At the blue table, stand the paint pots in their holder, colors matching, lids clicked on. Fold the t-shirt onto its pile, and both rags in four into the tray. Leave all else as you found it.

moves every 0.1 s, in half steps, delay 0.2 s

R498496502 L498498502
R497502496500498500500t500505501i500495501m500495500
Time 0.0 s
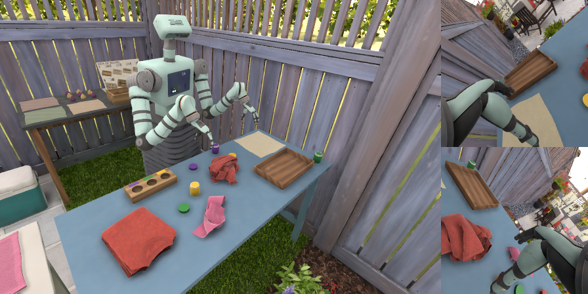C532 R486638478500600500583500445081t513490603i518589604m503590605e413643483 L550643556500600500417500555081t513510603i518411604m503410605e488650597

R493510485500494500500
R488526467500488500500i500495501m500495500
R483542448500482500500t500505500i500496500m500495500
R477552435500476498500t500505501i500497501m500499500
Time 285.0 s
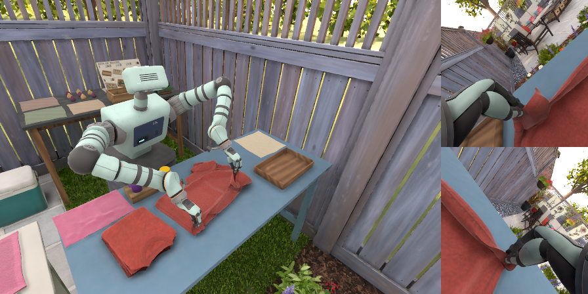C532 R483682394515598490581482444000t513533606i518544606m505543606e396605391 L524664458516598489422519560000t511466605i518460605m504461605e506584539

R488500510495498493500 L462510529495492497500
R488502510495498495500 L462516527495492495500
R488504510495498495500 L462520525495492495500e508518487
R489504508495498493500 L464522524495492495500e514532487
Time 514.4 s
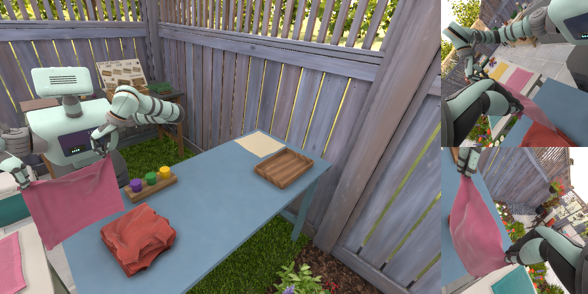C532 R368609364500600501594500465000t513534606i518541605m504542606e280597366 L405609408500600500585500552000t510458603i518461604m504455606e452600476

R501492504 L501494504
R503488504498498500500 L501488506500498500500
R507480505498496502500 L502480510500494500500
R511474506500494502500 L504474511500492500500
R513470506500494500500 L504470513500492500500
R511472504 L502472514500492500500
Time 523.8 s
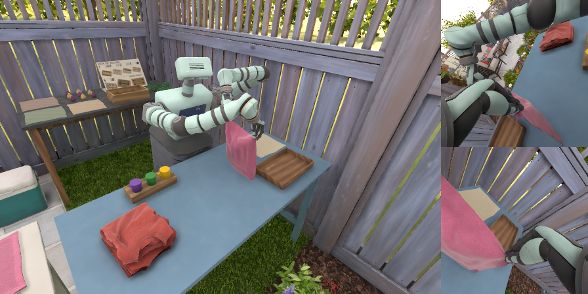C532 R547622467500600500580500560000t512535605i518540605m504542606e464608461 L511617510500600500475500597000t510458603i517462604m504455606e564576579

hold
hold
hold
R496496501 L496498499
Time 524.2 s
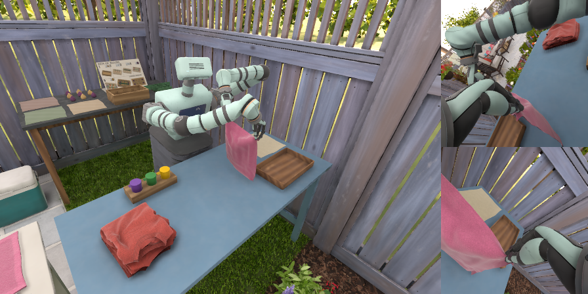C532 R548622468500600500579500561000t512535605i518540605m504542606e465608462 L511617511501600500473500596000t510458603i517462604m504455606e564575579

R494496499500498500500 L494498499
hold
hold
R496498503
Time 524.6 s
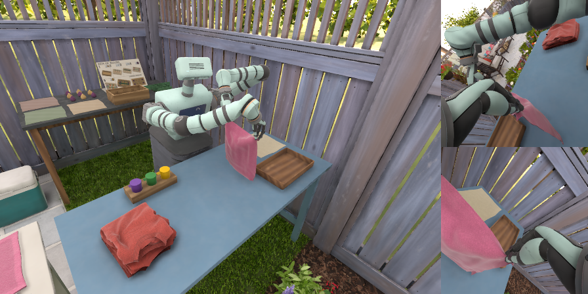C532 R547622467500600500579500561000t512535605i518540605m504542606e465608462 L511617510500600500473500596000t510458603i517462604m504455606e563575579

hold
hold
R498510498500498500500 L487512496500498500500
R495524495500496500500 L478528490500494500500
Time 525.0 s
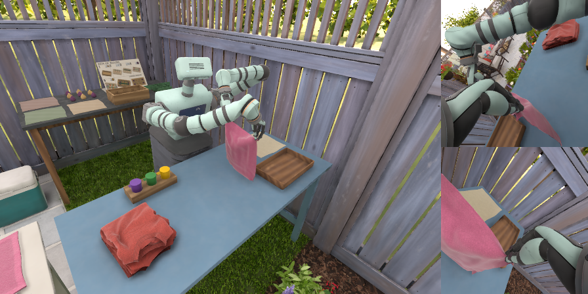C532 R547622467500600500579500562000t512535605i518540605m504542606e465608462 L511617510500600500473500596000t510458603i517462604m504455606e563575578

R486532486 L473534482
R476534480 L470534477
R470534477 L469536475
R469534475 L469534475
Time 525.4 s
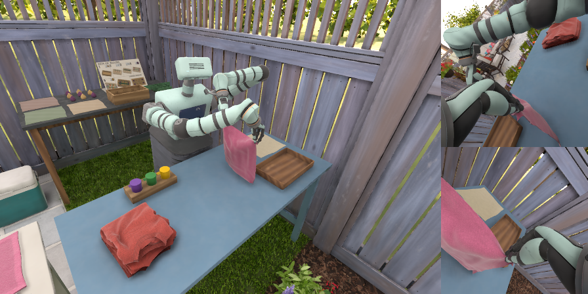C532 R546627466500600500578500563000t512535605i518540605m504542606e464611460 L507623508500600500471500596000t510458603i517462604m504455606e561574573

R469534475 L469534475
R470534477 L470534477
R470534477 L472534476
R469534475 L472534476
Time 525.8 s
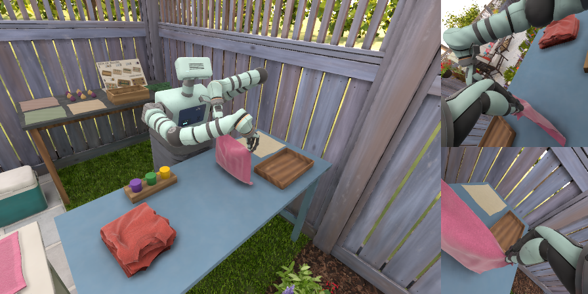C532 R540636460500600500578500563000t512535605i518540605m504542606e457618455 L501631502501600500471500596000t510458603i517462604m504455606e557576562

R472534476 L472536476
R472534476 L472534476
R470534477 L472534476
R470534477 L470534477
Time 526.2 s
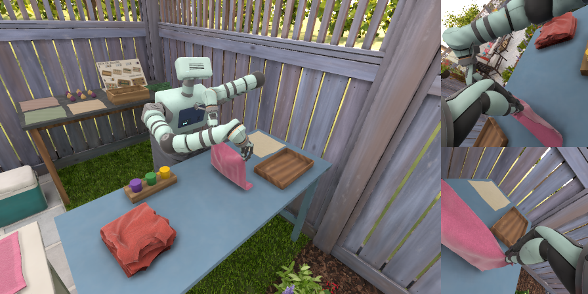C532 R534644454500600500578500563000t512535605i518540605m504542606e450625451 L494640496501600500471500596000t510458603i517462604m504455606e553579551

R472534476 L470534477
R472534476 L472534476
R472534476 L474534476
R472534476 L474536476
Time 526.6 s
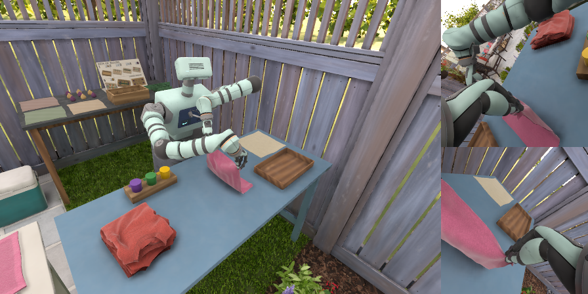C532 R528652448500600500578500563000t512535605i518540605m504542606e444630448 L488648491501600500470500596000t510458603i517462604m504455606e547583542

R474534478 L472534478e480538465
R474530480 L474530480
R481522485 L481522485
R488510492 L488510492
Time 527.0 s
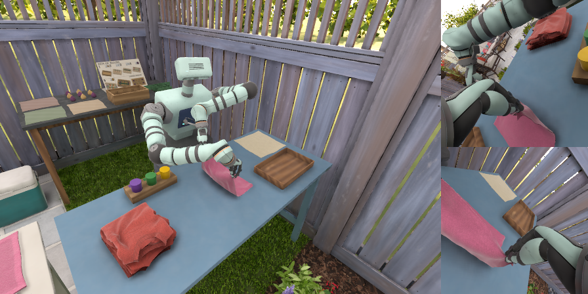C532 R522660443500600500578500563000t512535605i518540605m504542606e438636447 L482656485501600500471500596000t510458603i517462604m504455606e541589534

L494504501
R498498502
hold
hold
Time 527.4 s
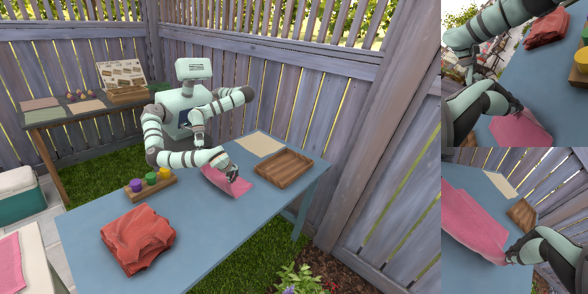C532 R519664440500600500578500563000t512535605i518540605m504542606e436638446 L479660482501600500471500596000t510458603i517462604m504455606e538592531

L500496502
L500496502
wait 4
R503496506 L503496504
hold
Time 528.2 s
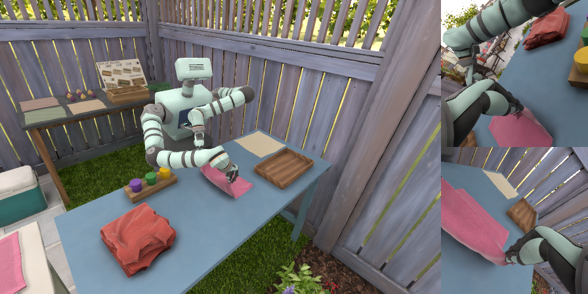C532 R519664440500600500578500563000t512535605i518540605m504542606e436638446 L479660482500600500471500596000t510458603i517462604m504455606e538592531

hold
hold
hold
hold
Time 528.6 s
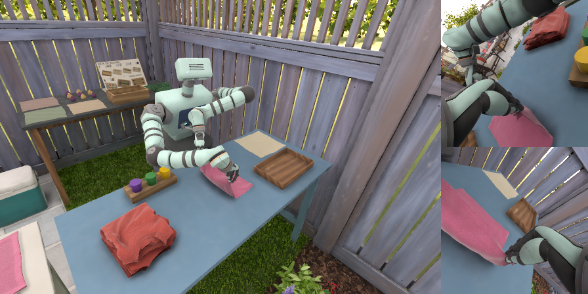C532 R519664440500600500578500563000t512535605i518540605m504542606e436638446 L480660482500600500471500596000t510458603i517462604m504455606e538592531

hold
R503498508500498500500 L505498507
R508498511 L510500512
R517500517500496500500 L517504517
R524502524500494500500 L522506525500498502500
R527504528500494500500 L527508528
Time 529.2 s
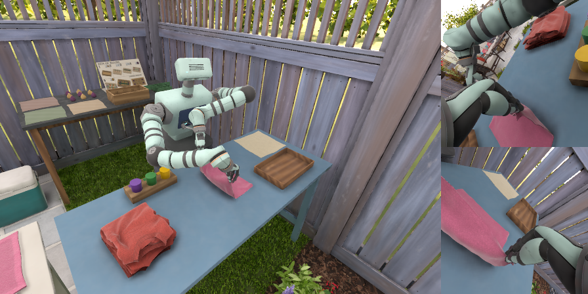C532 R520664441500600500577500564000t512535605i518540605m504542606e437638447 L481660483500600500471500596000t510458603i517462604m504455606e540592532

R527504530498494500500 L529510528
R527506528498494500500 L529512528
R527506528500494498500 L527512528502498500500
R527508528500494498500 L527514526
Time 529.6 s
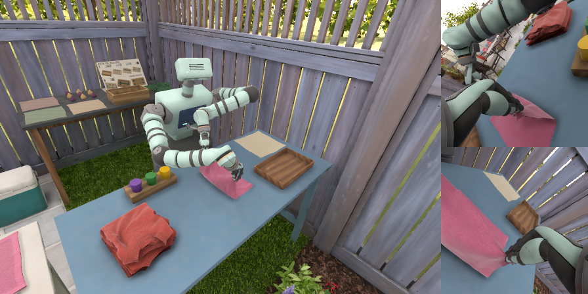C532 R526666446500600500574500567000t512535605i518540605m504542606e443638449 L486662488499600500470500595000t510458603i517462604m504455606e545593535

R525510526500494500500 L527516526500498500500
R524512524500494500500 L527516526
R525514526500494500500 L524518524500498500500
R522516525500494500500 L522520523
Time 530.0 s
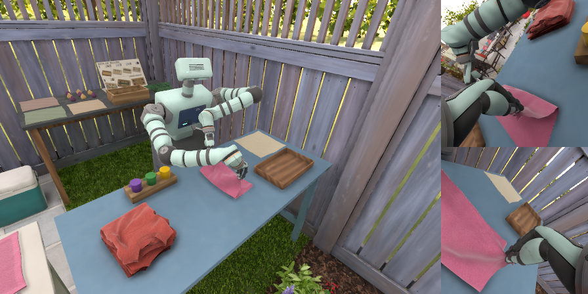C532 R532669451500600500571500570000t512535605i518540605m504542606e448639452 L492666493499600500469500595000t510458603i517462604m504455606e551595539

R522516523500492498500 L522522523500498498500
R520520521500492498500 L520526521
R517522519500494500500 L519528519
R517524517498496500500 L517528517502498500500
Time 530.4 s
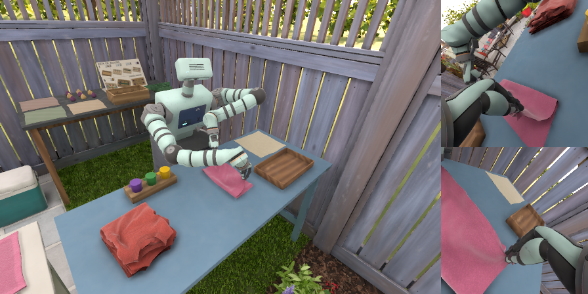C532 R537673456500600500568500574000t512535605i518540605m504543606e454641455 L498671498499600500467500595000t510458603i517462604m504455606e556598542

R515524518498496500500 L515530518
R513524516500496500500 L513530516500498500500
R510524512500496498500 L513528514
R508518511500496498500e517498519 L508520509
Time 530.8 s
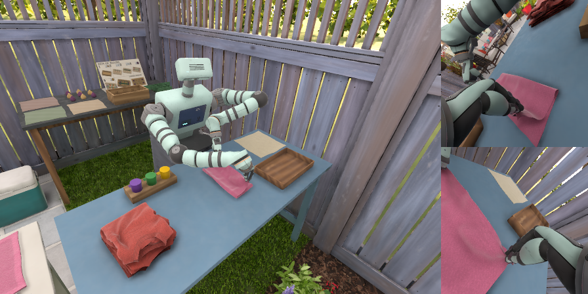C532 R542679460500600500565500576000t512535605i518540605m504543606e459643459 L502678502500600501467499594000t510458603i517462604m504455606e559604544

R503510508 L505512507
R501502506 L501504504
hold
hold
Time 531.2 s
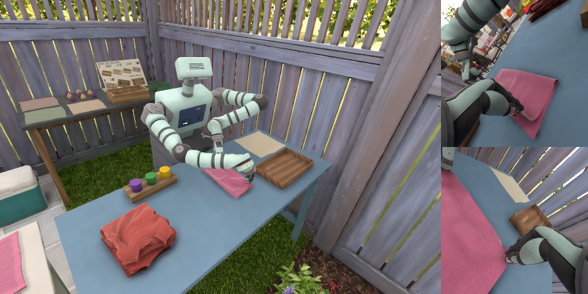C532 R544683462501600500563500578000t512535605i518540605m504543606e461643462 L504683504500600500466499594000t510458603i517462604m504455606e561608545

hold
L498496502
hold
hold
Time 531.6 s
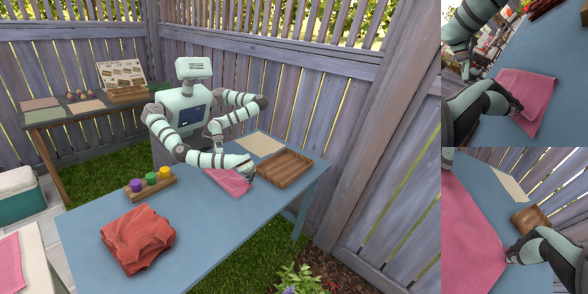C532 R544684462501600500563500578000t512535605i518540605m504543606e462643462 L504684504500600501466499594000t510458603i517462604m504455606e561608545

hold
R496496501 L498498500
R494496501
hold
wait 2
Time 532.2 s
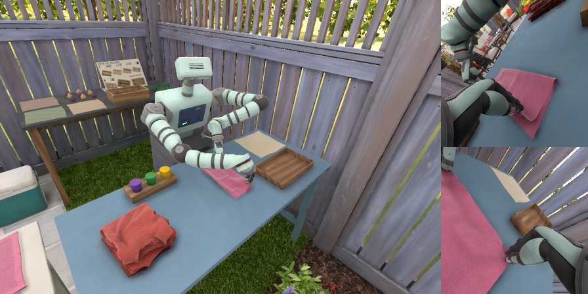C532 R544684462501600500563500578000t512535605i518540605m504543606e461643462 L504684504500600500466499594000t510458603i517462604m504455606e561608545

R498500502 L498500500
R498504502 L498504502
R499510504 L501512504
R501516506 L501516504
R501518506 L501518504
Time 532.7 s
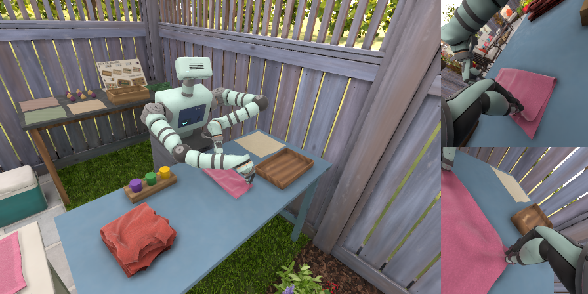C532 R544685462501600500563500578000t512535605i518540605m504543606e461644462 L504685504500600500466499594000t510458603i517462604m504455606e561609545

R501516506 L501518504
R501512504 L501514504
R498506502 L499508504
R498500502
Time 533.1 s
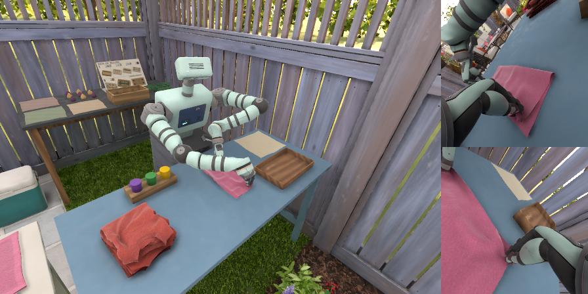C532 R545689463501600500563500578000t512535605i518540605m504543606e462645464 L505689504500600501466499594000t510458603i517462604m504455606e562613545

L498498502
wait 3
R499496504t503525489i498487493m500492496 L498496502t505483491i499511494m500508495
R499494506t502509495i499499498m499502498 L497494505t504498498i500499499m500499498
R501492508t501491499i501514501m499512499 L497494507t504513501i501487502m500492500
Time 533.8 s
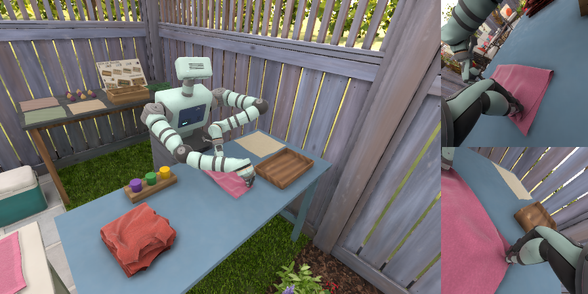C532 R545690463501600500563500578000t512535605i518540605m504543606e463646464 L505690505500600500466499594000t510458603i517462604m504455606e562614545

R501492508t501484499i500514500m500517500 L495494507t504521502i501480502m500490500
R501492506t502483500i500517500 L495494507t503521502m500492500
R501492506t500489500i499510500m500507501 L497494507t502515501i500488500m500493500
R501494508t500496500i500505500m500502500 L497494505t500507500
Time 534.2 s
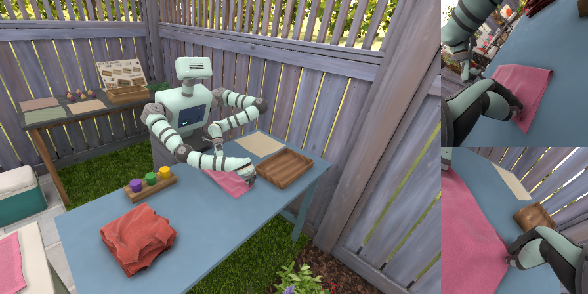C532 R546689464501600500563500578009t513529604i518550605m503552605e463646465 L505690506500600500466499594002t511465604i518453605m503448605e562614545

R501494506 L497494505
R499494504t500501500 L497494505
hold
hold
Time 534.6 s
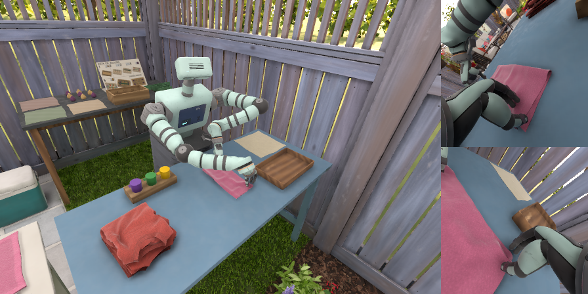C532 R546689464501600500563500578027t513519604i518559605m504559605e464645465 L504689507500600500466499594026t513480605i518441605m503442605e562613545

hold
R498490502 L498492502
R501482504 L500482502
R499470506500502500500 L501470504500504500500
R497460505 L503460506500506500500
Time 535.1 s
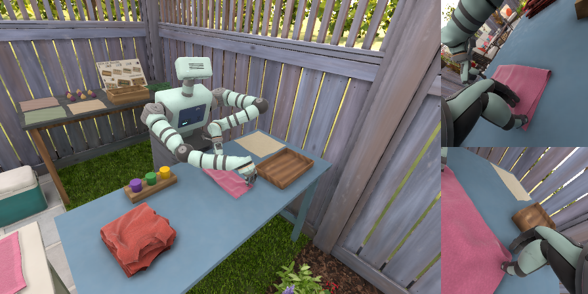C532 R546688465501600500563500578027t513520604i518559605m504559605e464645465 L504688507500600500466499594026t513480605i518441605m503441606e562613545

R489456498500504500500 L509456503498510500500
R484456490500506500500 L516458501500516500500
R477460486500508500500 L520462501500520500500
R473464482500508500500 L520466499500522500500
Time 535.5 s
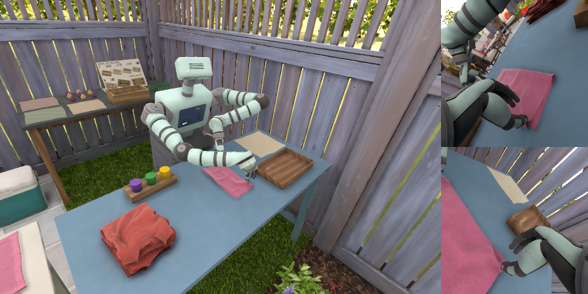C532 R546681465501600500564500577027t513520604i518559605m504559605e463642463 L506681507499600500470500596026t513480605i518441605m503441606e564607549

R470466481500508502500 L522466498500524500500
R470466479500508502500 L524466498500524500500
R472468480500508500500 L522468498500522500500
R475470482500506500500 L520470499500520500500
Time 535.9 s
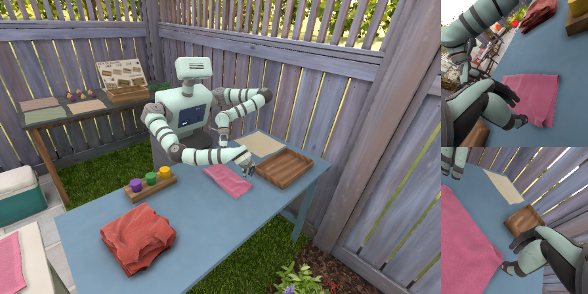C532 R541673461500600500569500573027t513520604i518559605m504559605e457641458 L511673507499600500487500599026t513480605i518441605m503441606e570602561

R480476487500504500500 L514476498500514500500
R487484492500504500500 L508484499500508500500
R493492495 L504492501
R496496499 L500496502500502500500
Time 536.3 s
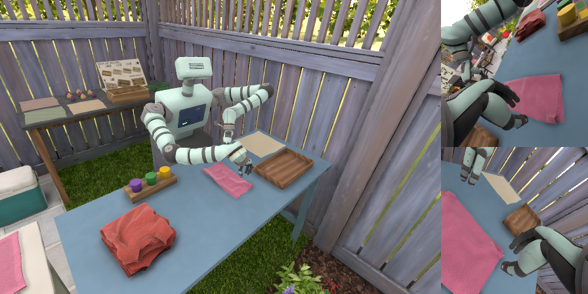C532 R536667457500600500572500569027t513520604i518559605m504559605e451639454 L515668506499600500501500600026t513480605i518441605m503441606e573599571

hold
hold
B499501500
B494508500
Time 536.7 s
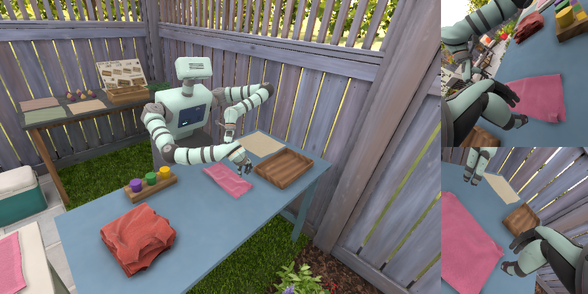C532 R535667456500600500573500568027t513520604i518559605m504559605e451638453 L516667506499600500503500600026t513480605i518441605m503441606e573598572

L498498502 B487519500
B481526500
B482525501
B490515501
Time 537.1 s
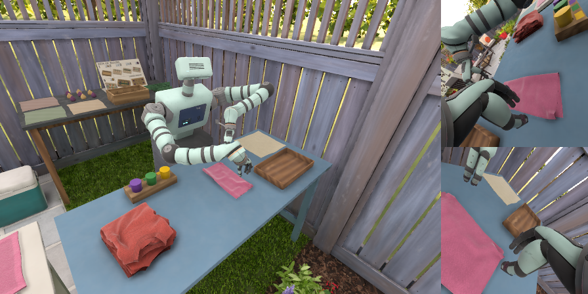C532 R536667459500600500573500568027t513520604i518559605m504559605e452638458 L516667509500600501503499600026t513480605i518441605m503441606e574598577

R497502492502500500500
hold
hold
hold
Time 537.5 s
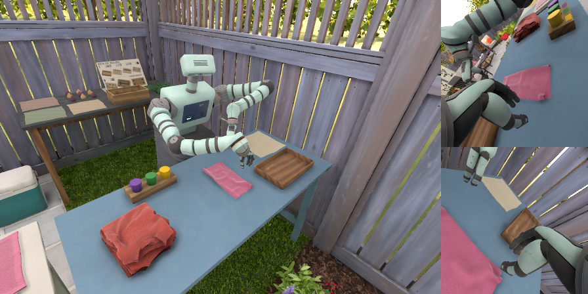C532 R539666471500600499573501569027t513520604i518559605m504559605e454638466 L520667521499600499503501600027t513480605i518441605m503441606e576598585

hold
hold
hold
hold
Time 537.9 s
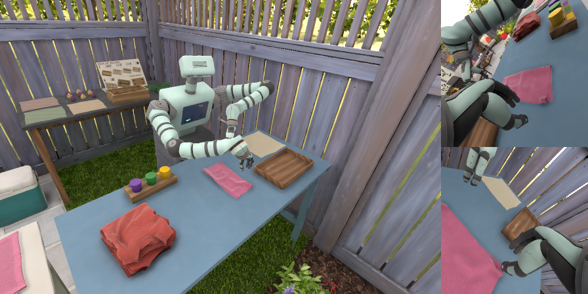C532 R539667469500600500573500569027t513520604i518559605m504559605e454638466 L519667519499600500503500600027t513480605i518441605m503441606e576598585

hold
R493498497t500498500i500501500m500501500 L503496493500504500500m500499500
R491498493t500497500i500502500m500502500 L512496486498508500500t500504500i500496500m500495500
R487498484502502498500m500502500 L522498472498514500500
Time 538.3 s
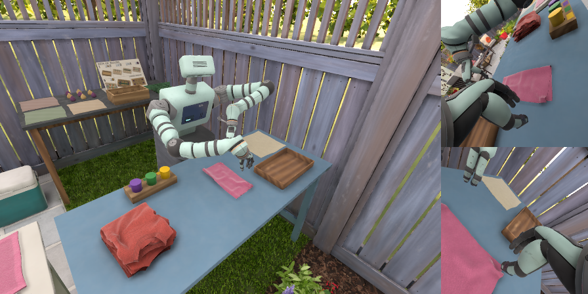C532 R539667468500600500573500569027t513520604i518559605m504559605e454638466 L519667519499600500503500600027t513480605i518441605m503441606e576598585

R482500477 L531498458498520500500t500504500
R479502471502502498500 L536496451496522499500
R477502469502502498500 L538496449496524499500
R477502471502502498500 L538496449496524501500
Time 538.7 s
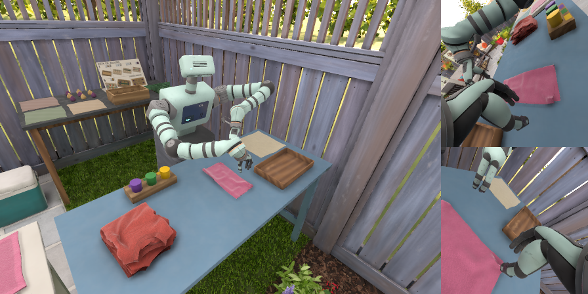C532 R536667465501600501573499568031t513517604i518561605m503561605e452639465 L524667512499600500514500599034t513484605i518437605m503437606e577600586

R479502471502502498500 L538496447496524501500
R481504473502502498500 L538498447496524499500
R482508477502502498500 L536502447494526499500
R484512476502502498500 L532510448494526501500
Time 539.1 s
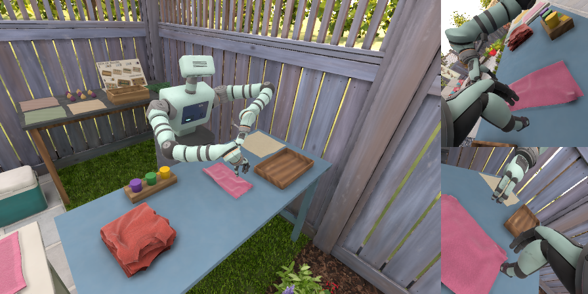C532 R532669458503600502574496567031t513517604i518561605m503561605e448640463 L533667501498600498531503595035t513485605i518437605m503437606e577601584

R486512478502502498500 L528514447496526501500
R486516480502502498500 L523522445496524501500
R489520484502504498500 L517528446496524501500
R492524487502504498500 L513530447496524501500
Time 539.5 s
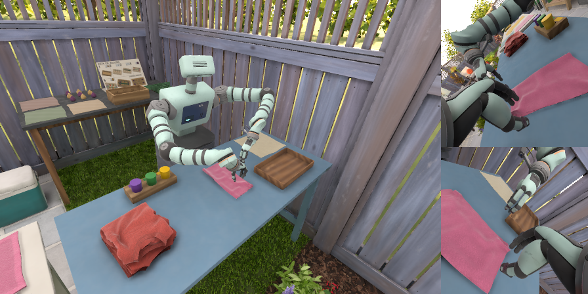C532 R529672453505600504575494566031t513517604i518561605m503561605e445642462 L540669488496600496549506587035t513485605i518437605m503437606e576610578

R494524489502502498500 L513530447494524501500
R494524491502502498500 L514530449494522501500
R494522491502502498500 L511530456496520501500
R497516494 L507520466498516498500
